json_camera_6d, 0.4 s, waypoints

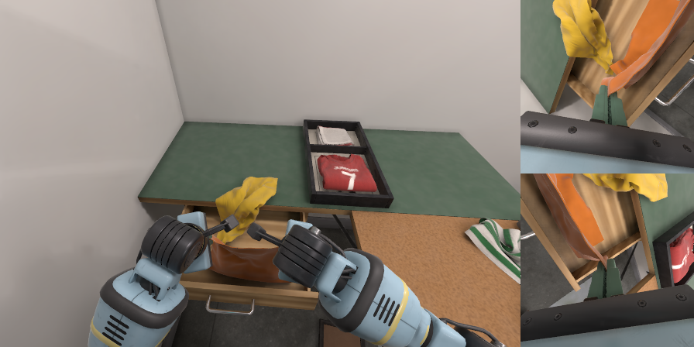R 73 176 566, 4 25 97, 21 -95 24, 2. L -128 161 578, 4 24 97, 20 95 -24, 2. Base. Head 5 42. Camera 1412, 0 -74 -67
{"right": {"position": [0.073, 0.176, 0.566], "rotation": [-0.977, -0.191, 0.094, 0.208, -0.950, 0.235], "gripper": 0.002}, "left": {"position": [-0.128, 0.161, 0.578], "rotation": [0.980, -0.200, 0.009, 0.196, 0.950, -0.243], "gripper": 0.002}, "base": [0.000, 0.000, 0.000], "head": [0.087, 0.733]}

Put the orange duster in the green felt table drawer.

{"right": {"position": [0.080, 0.159, 0.713], "rotation": [-0.975, -0.180, 0.134, 0.223, -0.846, 0.484], "gripper": 0.000}, "left": {"position": [-0.123, 0.143, 0.726], "rotation": [0.981, -0.178, 0.071, 0.190, 0.855, -0.482], "gripper": 0.000}, "base": [0.000, 0.000, 0.000], "head": [0.086, 0.730]}
